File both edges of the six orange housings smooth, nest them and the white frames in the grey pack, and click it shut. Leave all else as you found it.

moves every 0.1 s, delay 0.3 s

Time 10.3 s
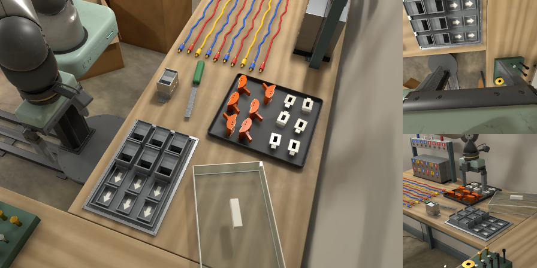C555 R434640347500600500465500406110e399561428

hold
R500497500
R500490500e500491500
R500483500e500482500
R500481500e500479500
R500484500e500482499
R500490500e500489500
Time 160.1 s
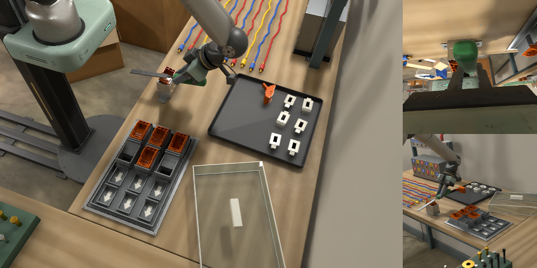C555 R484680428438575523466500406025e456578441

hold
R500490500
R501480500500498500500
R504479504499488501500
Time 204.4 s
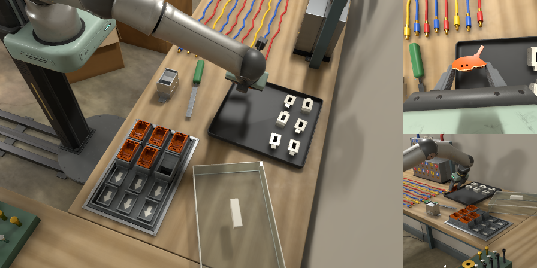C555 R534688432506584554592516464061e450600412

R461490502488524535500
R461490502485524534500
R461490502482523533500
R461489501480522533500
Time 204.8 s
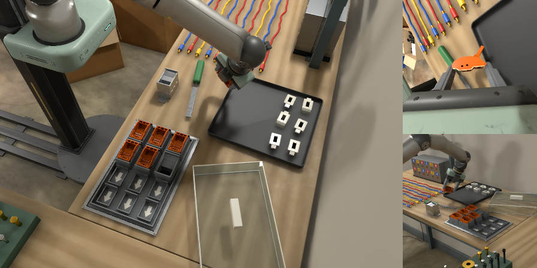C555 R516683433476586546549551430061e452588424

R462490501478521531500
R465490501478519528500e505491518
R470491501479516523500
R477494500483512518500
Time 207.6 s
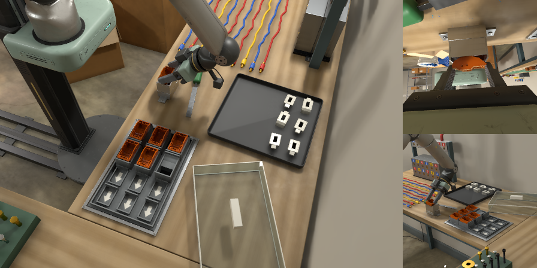C555 R474684437425560528465500406061e459583439

hold
R500501500500500500511
hold
hold
hold
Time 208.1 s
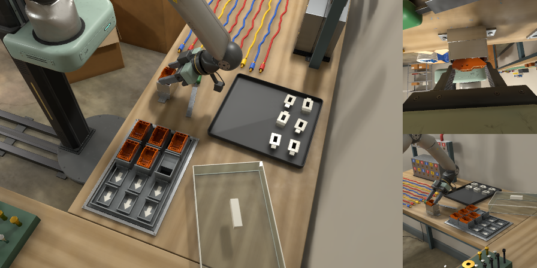C555 R474685437424558528465499406061e460585438

R500494500
R500485500
R502482501501494497500
R506484502501485494500
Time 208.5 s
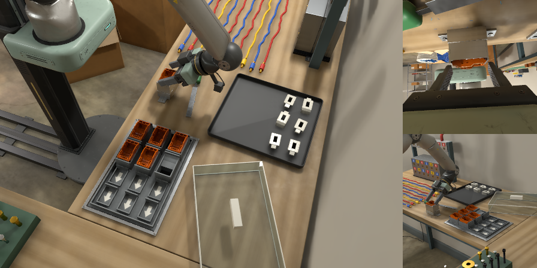C555 R474685437424558528465499406072e460585438

R511491504501476490473
R515501504502467487500
R517508505502461487500
R519511506500459490500
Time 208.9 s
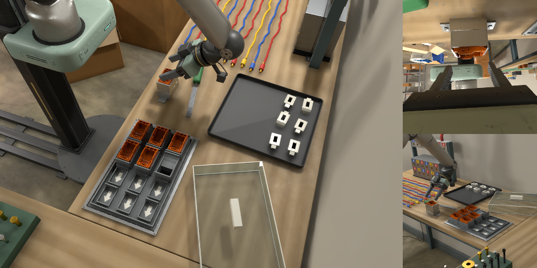C555 R476678437424563517480502402072e457577444

R520512506499458493500
R521514506498458495500
R521515505496458498500e506500523
R521515506493458501500e509504524
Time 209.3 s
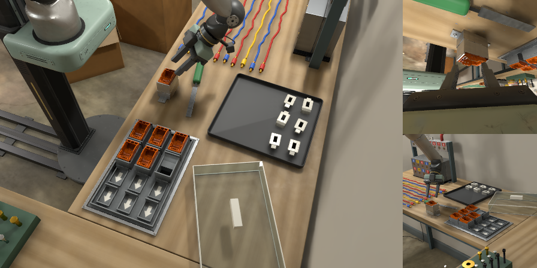C555 R484681440438575476539503408045e457573455

R520515507492462503500
R517513506492468504500
R513511504493476504500
R509507503495484502500
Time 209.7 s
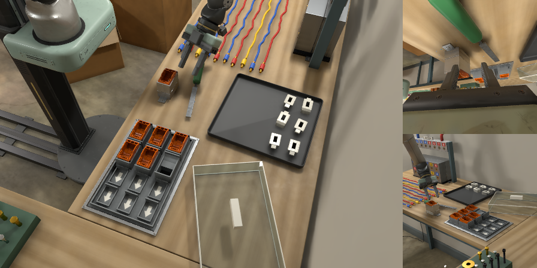C555 R492687442463573443583499444045e459573463

R505504502497491501500
hold
hold
hold
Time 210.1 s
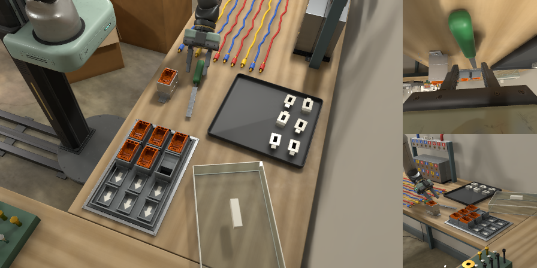C555 R498692445484565426598499479045e463576471

R500508500500499500500
R500515500500498500500
R501517501
R500515500
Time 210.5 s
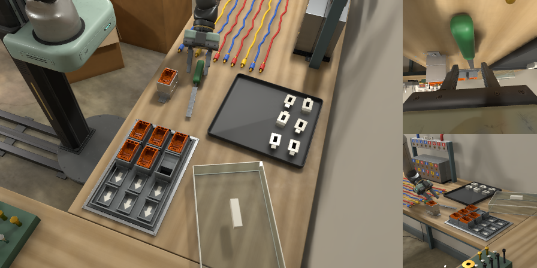C555 R499692445486564425598500482045e463577472

R500509500
R500503500
hold
hold
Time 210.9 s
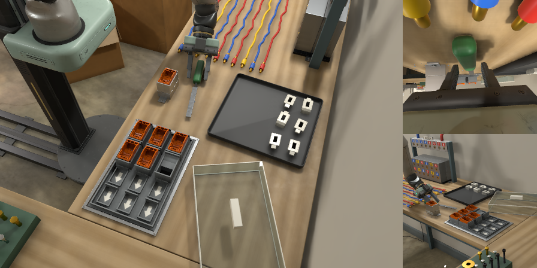C555 R499699445488564424599500484045e467582473

R500500499500500500493
hold
R500500500500500500493
hold
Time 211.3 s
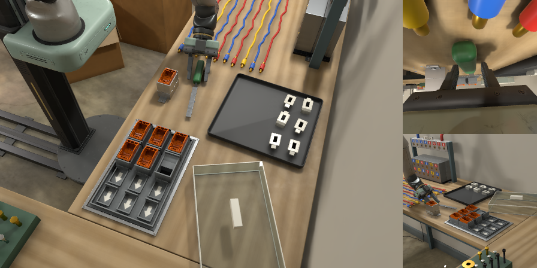C555 R499700445488564424599500484037e467582473

R500500500500500500493
hold
R500500500500500500493
hold
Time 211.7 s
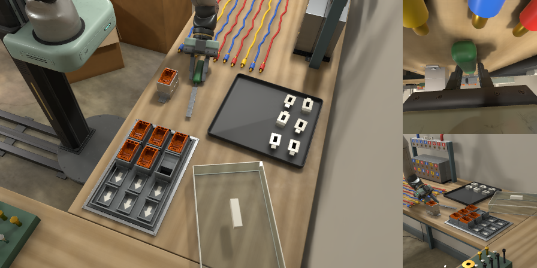C555 R499700445488564424599500484025e467582473

R499495500
R499486500500500500504
R499476499500504500500
R499468497500511500500
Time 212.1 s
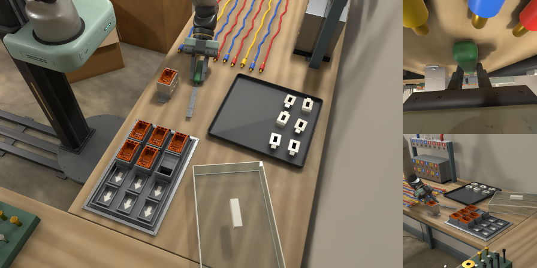C555 R499699445488564424599500484025e467581473

R497468494500521499500
R494474492500532497500
R492480489500539497500
R491485487500542497500e502509474
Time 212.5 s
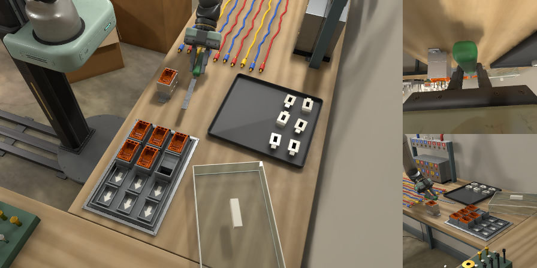C555 R498688444479564426596499472025e463576472

R490489486501543496500
R488492484502543496500
R486495484502543495500
R484499483503543495500
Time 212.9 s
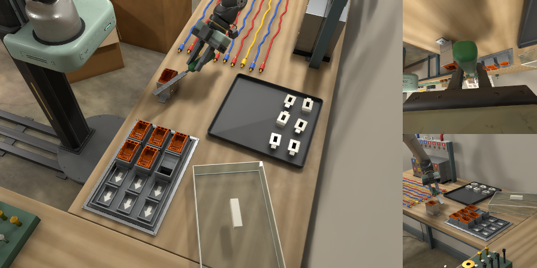C555 R495680439444567451563495423025e463577463

R484502484503540496500
R486504487503534496500
R489505490503526497500
R492504493502517498500
